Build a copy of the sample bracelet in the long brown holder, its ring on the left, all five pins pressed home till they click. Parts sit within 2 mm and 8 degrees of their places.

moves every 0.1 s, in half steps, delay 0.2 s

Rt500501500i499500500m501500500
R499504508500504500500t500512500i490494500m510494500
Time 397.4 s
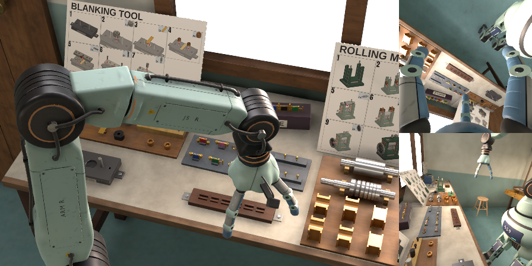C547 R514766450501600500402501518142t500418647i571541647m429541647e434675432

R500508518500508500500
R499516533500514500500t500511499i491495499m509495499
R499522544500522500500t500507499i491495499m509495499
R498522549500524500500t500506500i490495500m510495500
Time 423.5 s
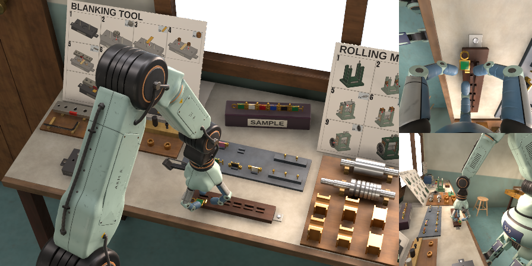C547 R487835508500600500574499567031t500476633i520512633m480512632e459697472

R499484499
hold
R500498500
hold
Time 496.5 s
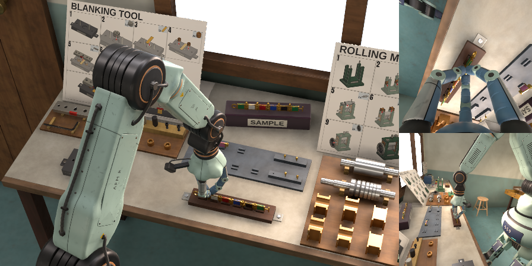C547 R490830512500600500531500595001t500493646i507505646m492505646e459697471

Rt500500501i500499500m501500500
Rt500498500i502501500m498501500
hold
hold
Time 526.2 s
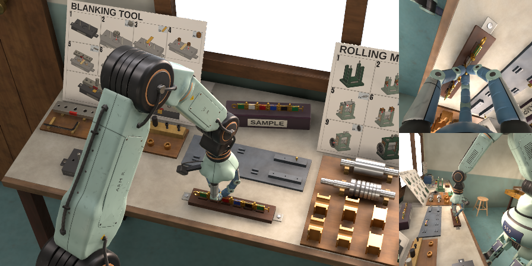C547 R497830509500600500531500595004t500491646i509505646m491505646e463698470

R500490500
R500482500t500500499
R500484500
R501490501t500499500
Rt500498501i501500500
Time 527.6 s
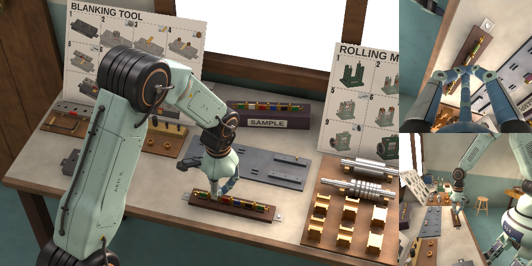C547 R497827509500600500531500595000t500493647i506504647m493504647e462696469

R500508500
R500510500t500506497i491495495m508495496
R500512500t500505498i492495496m507496497
R500512500t500506497
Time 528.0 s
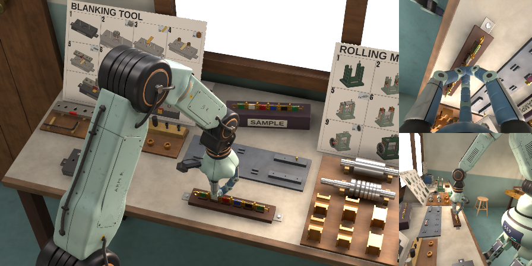C547 R497828509500600500531500595000t500495646i505504647m495503646e462697469

R500512500m507495496
R500510500
R500510500
hold
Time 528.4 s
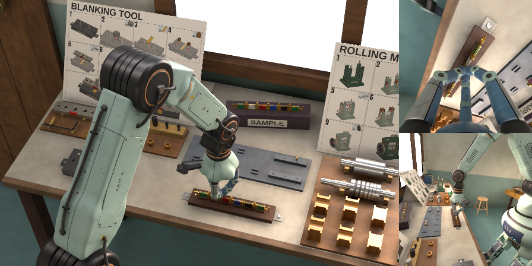C547 R497829509500600501531499595000t500495647i505503647m495504647e462697470

hold
R500496500t500504498i495497497m505496497
R504484502t500501499i498499499m501499499
R523478514t500493500i506503500m494503500
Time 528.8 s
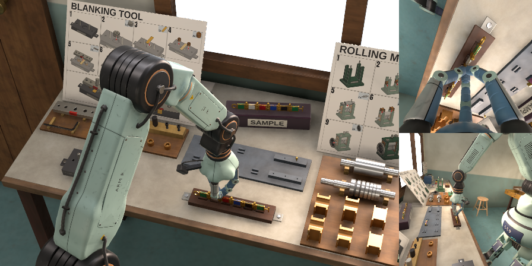C547 R497829509500600500531500595000t500494647i505504647m495504647e462697470

R544478528t500492500i507504499m492504500
R566488541i506503499
R583496552t500496500m496502500
R592500555
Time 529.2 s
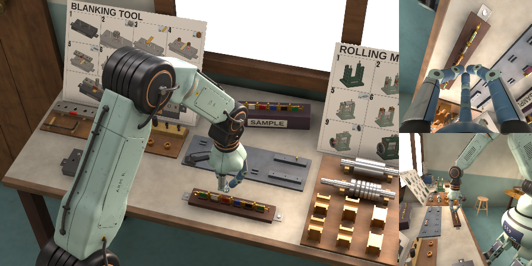C547 R506825515500600500531500595010t500486647i511507646m489507647e465699471

R590502556
R590502556
R591502558
R592500555
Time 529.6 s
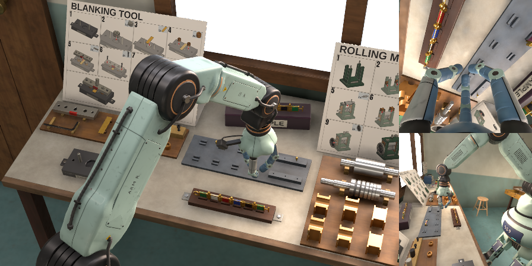C547 R526825527499600500531500595014t500485647i513507647m487508646e476712477

R586502552
R571502544
R556504533
R533506519
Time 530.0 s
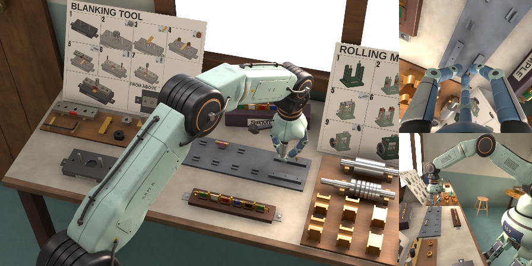C547 R544825537499600500531501595014t500485647i513507647m487508646e487730482

R514510509
hold
hold
hold
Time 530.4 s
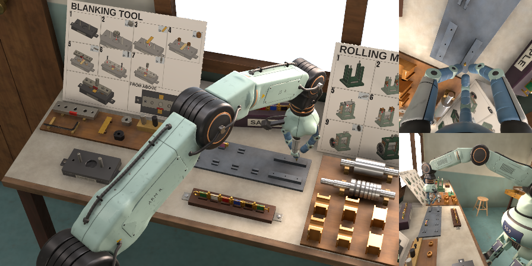C547 R549826540500600500531500595014t500485647i513507647m487508646e490737483

R500510500
R499520501
R499526501
R500526500t500505500i496497500m504498500
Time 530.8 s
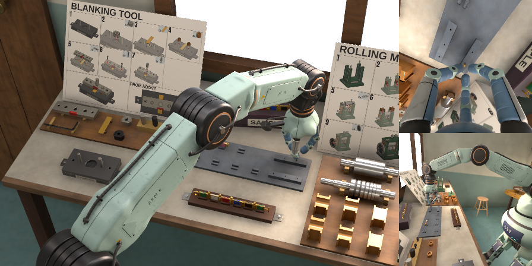C547 R549828540500600500531500595014t500485647i513507647m487508646e490737483

R500522500
R500518500t500505500i496497500m504497500
Rt500505500i495498500m504497500
Rt500501500i495498500m504497500
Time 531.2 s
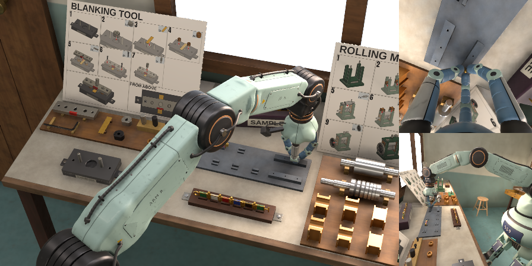C547 R549833540500600500531500595006t500489647i509505647m490506647e490740484

Rt500501499i499500499m501499499
Rt500505497i495497496m505497496
Rt500509495i491495493m510495493
Rt500511494i488493492m513493492
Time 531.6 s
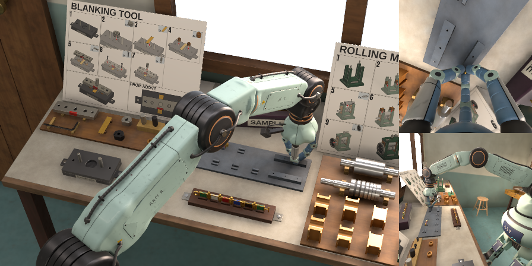C547 R549833540500600500531500595003t500490647i508504647m492505647e490740484

R500498500t500510495m512493493
R500490500
R500476500
R495460494
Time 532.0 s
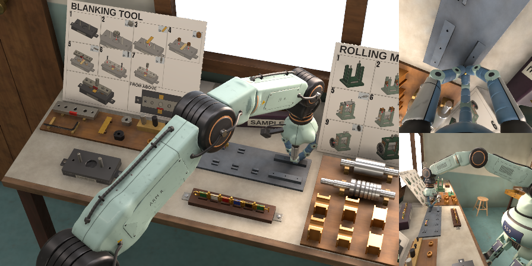C547 R549833540500600500531500595001t500491646i507504646m493504646e490740484

R484452485
R465460467
R446476449
R433488437
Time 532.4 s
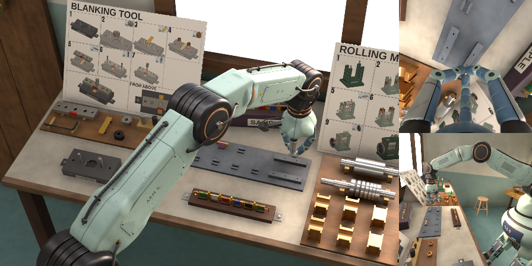C547 R545824536500600501531499595001t500491646i507504646m492504646e487728481

R429496432
R428500431
R428500431
R429498432
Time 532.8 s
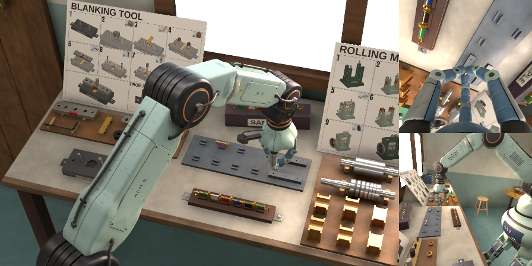C547 R530823522501600501531499595001t500491646i507504646m492504646e477710474

R432500435
R444502446i490493494
R457504458
R476506476
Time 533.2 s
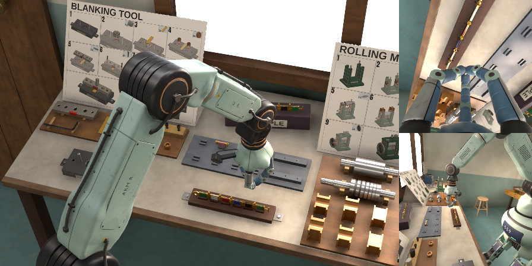C547 R515823509501600501531499595001t500491646i507504646m492504646e469699468

R492508491
R499508499
hold
hold
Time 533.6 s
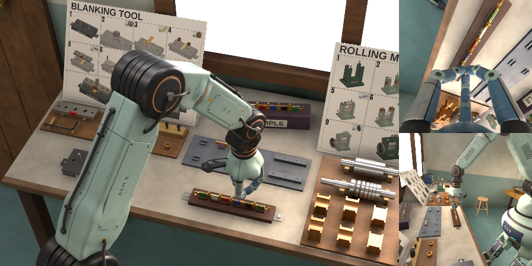C547 R512824506500600501531499595001t500491646i507504646m493504646e468698467

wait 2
R499502499
R498506494
R496508493
R498508494
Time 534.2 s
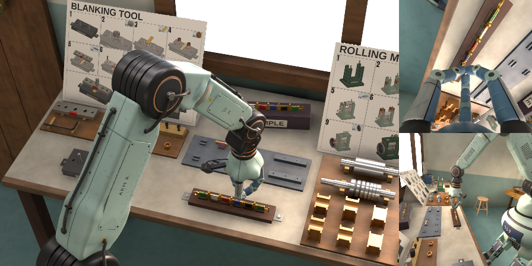C547 R512825505500600500531500595001t500491646i507504646m493504646e468698467

R499510499
R500510500
R500510500
R500510500
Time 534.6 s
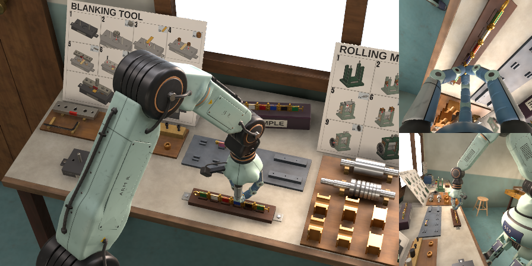C547 R511827504500600500531500595001t500491646i507504646m493504646e468698467

R500510500
R500510500
R500510500i490492493
R500508500
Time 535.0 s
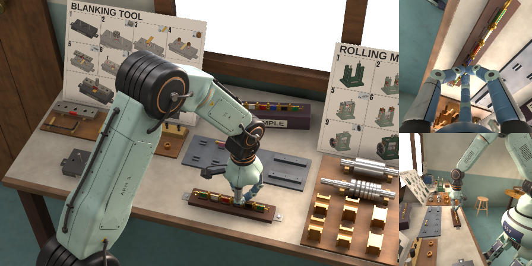C547 R511829505500600500531500595001t500491646i507504646m493504646e469700468

hold
R500502500
hold
hold
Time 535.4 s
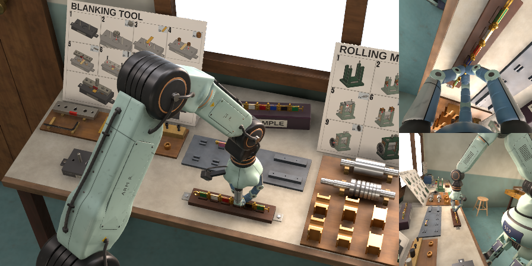C547 R511830505500600500531500595001t500491646i507503646m493504646e470700469

Rt500508496i492494495m510495494
Rt500504498i496497498m504498498
Rt500499500i501500500m499500500
Rt500498500i502501500m498501500
hold
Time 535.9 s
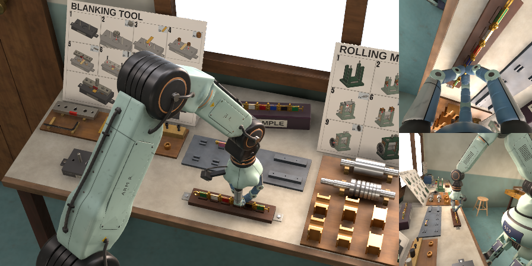C547 R511830505500600500531500595002t500491646i508504646m492504646e470700469

hold
hold
R500492500
R500484500
R500484500
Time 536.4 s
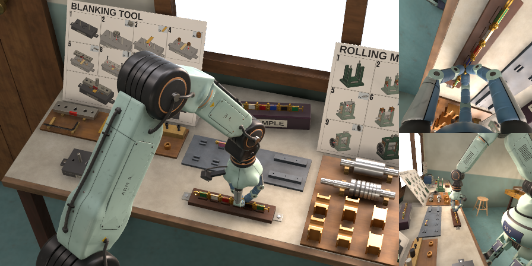C547 R511830504500600500531500595005t500489646i509504646m491505646e470700469

R500488500
Rt500499500i501501500
Rm499501501
Rt500503500i498500501m502499501
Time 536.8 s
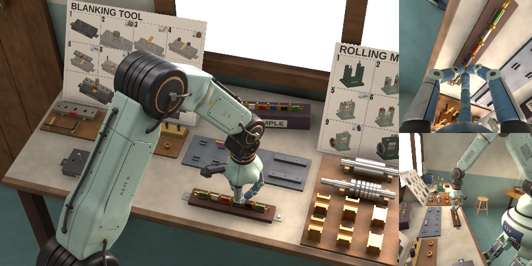C547 R511827505500600500531500595005t500489646i509505646m491505646e469698467

Rt500505500i497499501m503498501
Rm504498500
Rt500505500i495497500m505497500
Rt500502499i497498498m504498498
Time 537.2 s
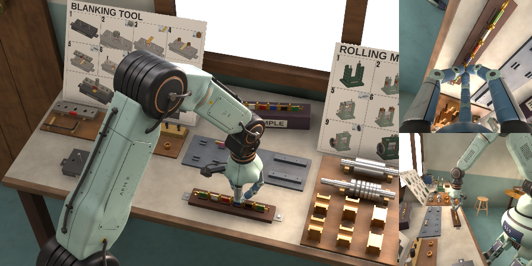C547 R511827505500600500531500595002t500492647i508505647m492505647e469699467

Rt500506497i492495495m508495495
R500502500t500510495i487492492m513492492
R500504500t500512494i486492491m514491491
R500508500t500511495i487492492m514492492
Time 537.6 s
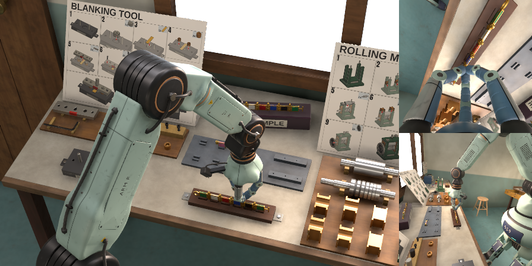C547 R511827505500600500531500595000t500493647i506504647m494504647e469699467

R500510500t500506497i492495496m506496496
R500512500
R500514500i492496496
R499514499
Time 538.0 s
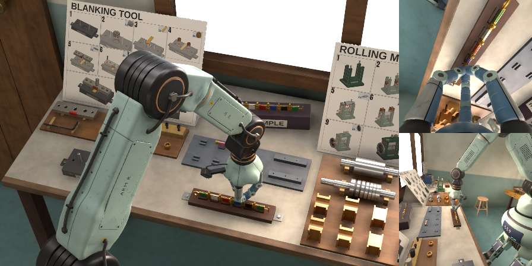C547 R512828505500600501531499595000t500494647i505503646m495503646e469699468

R499512499
R500510500
hold
hold
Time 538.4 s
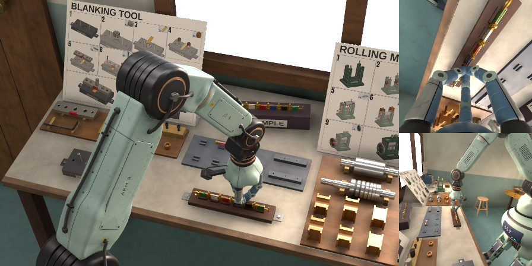C547 R511829505500600501531499595000t500494646i505503646m495503646e470700468

R500498500t500505498i495496497m506496497
R497482500t500502499i498499499m503498499
R491460502t500497500i503502500m497501500
R483440505t500485500i513508500m487507500
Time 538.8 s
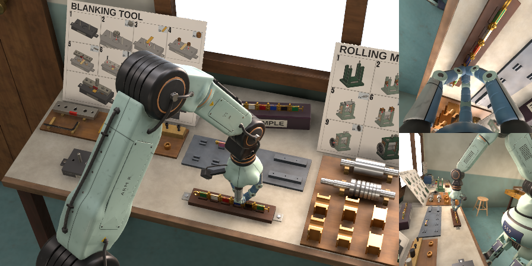C547 R511828505500600500531500595000t500494647i505503646m494504647e469700468

R471442510t500475500i522513500m478512499
R458454513t500478500
R454460514
R452460516
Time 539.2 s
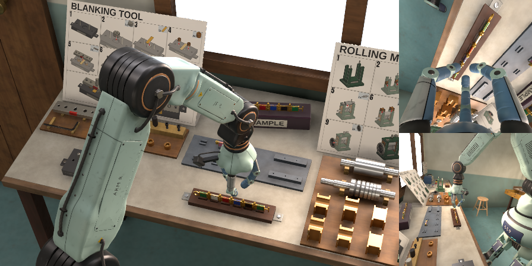C547 R505816506500600501531499595038t500472647i523513647m477513647e461692463

R452460516
R454462514
R464472511
R477482507
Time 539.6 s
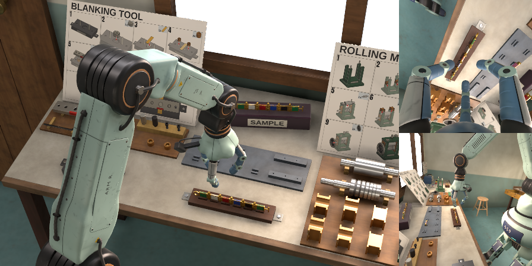C547 R495807510500600501531499595049t500467647i528517647m472517646e453687459

R488490505
R494496502
hold
hold
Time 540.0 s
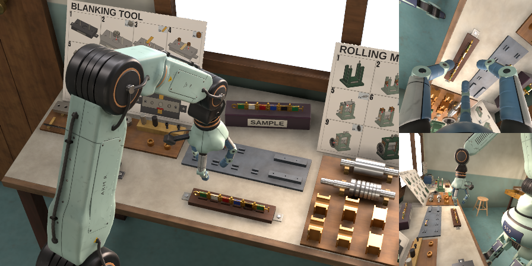C547 R491805511500600500531500595049t500467647i528517647m472517646e451686458

hold
hold
hold
hold
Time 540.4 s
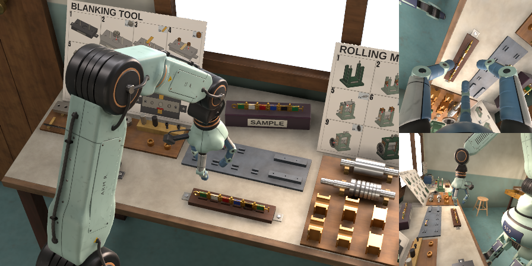C547 R491805511500600500531500595049t500467647i528517647m472517646e451686458

hold
hold
hold
hold
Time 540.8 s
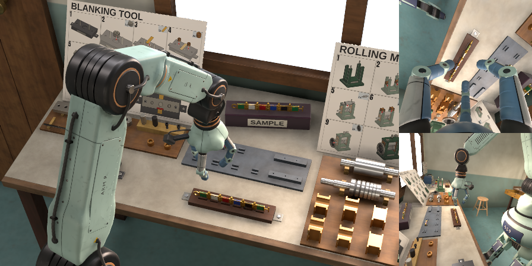C547 R491805511500600500531500595049t500467647i528517647m472517646e451686458

done
